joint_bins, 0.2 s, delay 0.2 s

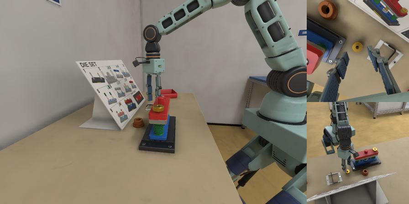R joints 17 27 -3 90 1 64 -54, 518 -174 88, -1 0 -100, 54 -84 0, 52. Torso joints 253. Base. Camera 565 467 272, -7 -95 -30, -100 7 -1

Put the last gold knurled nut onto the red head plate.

128 129 129 128 126 127 124 96 128 128 128 128
